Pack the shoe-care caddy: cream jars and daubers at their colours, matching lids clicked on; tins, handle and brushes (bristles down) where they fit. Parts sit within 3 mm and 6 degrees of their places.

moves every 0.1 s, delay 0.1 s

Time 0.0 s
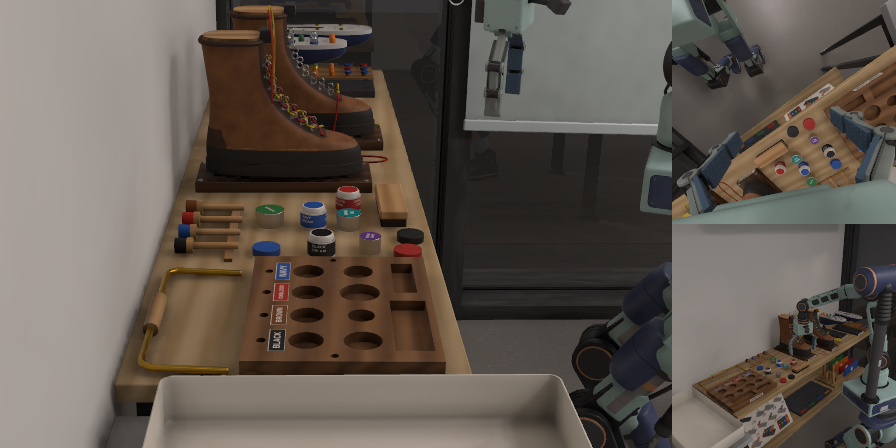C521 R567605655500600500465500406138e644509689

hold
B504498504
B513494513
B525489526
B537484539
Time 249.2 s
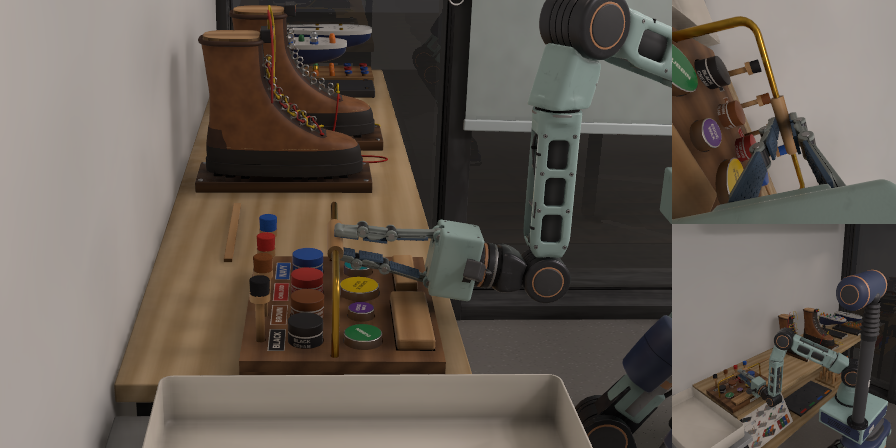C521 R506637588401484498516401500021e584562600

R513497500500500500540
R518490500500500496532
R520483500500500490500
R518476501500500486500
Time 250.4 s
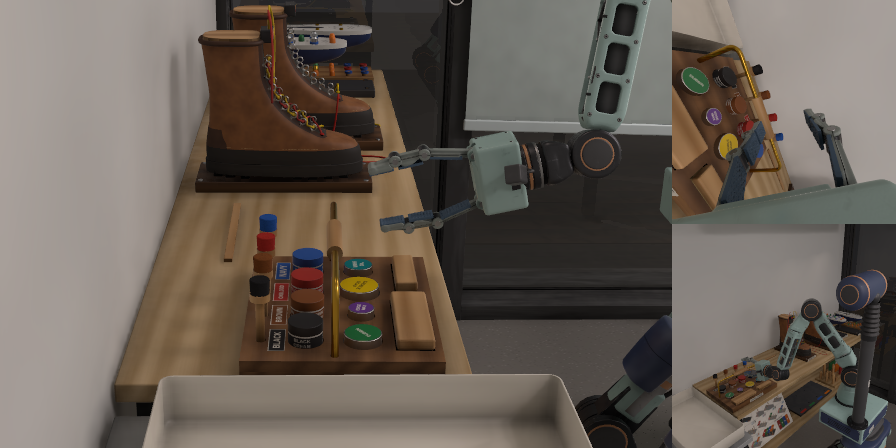C521 R520620588403522499478403499070e610524617

hold
hold
hold
hold
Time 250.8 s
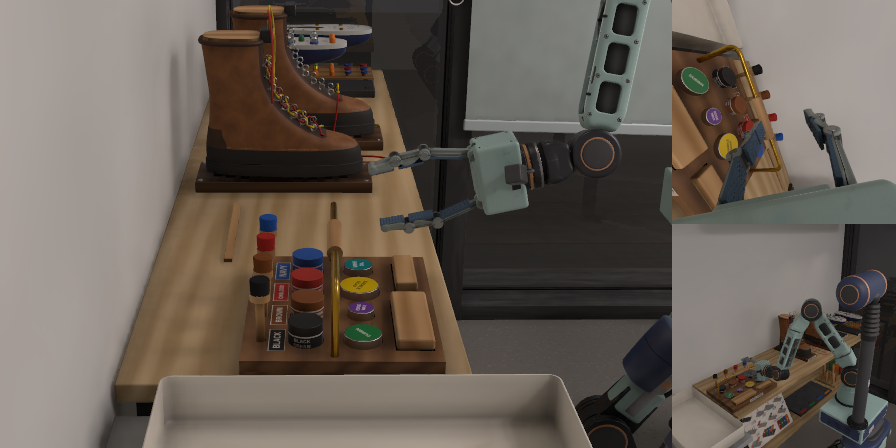C521 R520620588402522499478402499070e610524617

hold
hold
hold
hold
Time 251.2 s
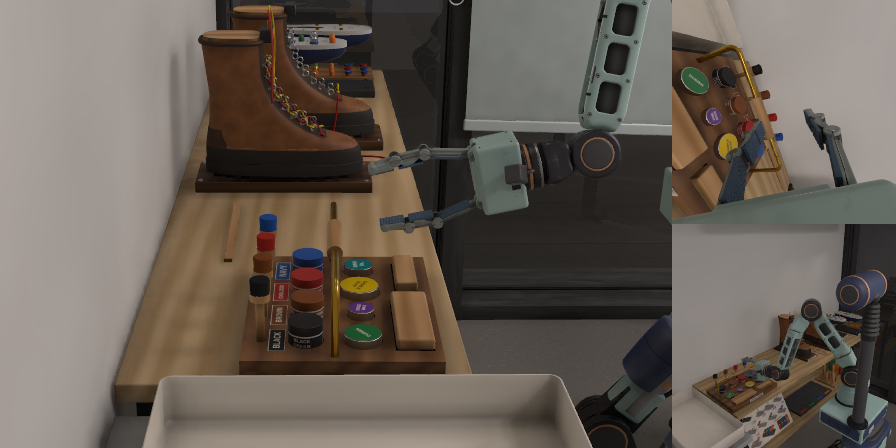C521 R520620588402522499478402499070e610524617

done
